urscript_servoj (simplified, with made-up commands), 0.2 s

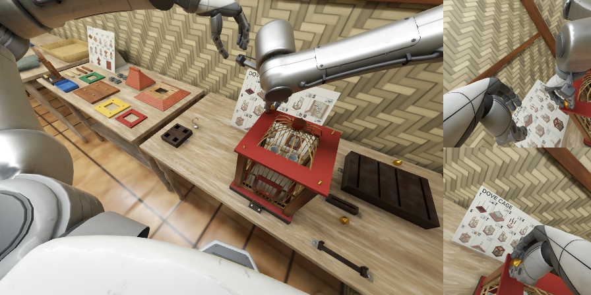R joints 112 39 -94 118 77 -89 128, 598 -2 277, 1 0 -100, 90 -44 1, 15, tips 16 36 134, 26 65 135, 7 69 135, -11 47 60. L joints 96 79 -70 119 98 -40 18, 634 150 431, 22 -26 -94, -60 72 -34, 42, tips 14 -22 134, 25 -80 135, 7 -80 135, -11 -80 131. Torso joints 670. Base. Camera 130 26 584, 61 20 -77, 31 -95 0
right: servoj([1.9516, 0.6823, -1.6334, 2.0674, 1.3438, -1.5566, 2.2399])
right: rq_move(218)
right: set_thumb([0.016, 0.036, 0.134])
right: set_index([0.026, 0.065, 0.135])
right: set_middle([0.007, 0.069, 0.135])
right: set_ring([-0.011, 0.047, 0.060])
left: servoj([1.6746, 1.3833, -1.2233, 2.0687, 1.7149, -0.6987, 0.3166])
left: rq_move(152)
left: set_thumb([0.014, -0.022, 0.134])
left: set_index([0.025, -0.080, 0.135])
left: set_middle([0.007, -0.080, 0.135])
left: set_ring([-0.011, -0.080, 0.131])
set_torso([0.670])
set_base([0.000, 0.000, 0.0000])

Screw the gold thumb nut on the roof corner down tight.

right: servoj([1.9513, 0.6812, -1.6325, 2.0654, 1.3469, -1.5579, 2.2377])
right: rq_move(224)
right: set_index([0.025, 0.065, 0.135])
right: set_middle([0.006, 0.069, 0.135])
left: set_thumb([0.013, -0.022, 0.134])
left: set_ring([-0.011, -0.081, 0.131])
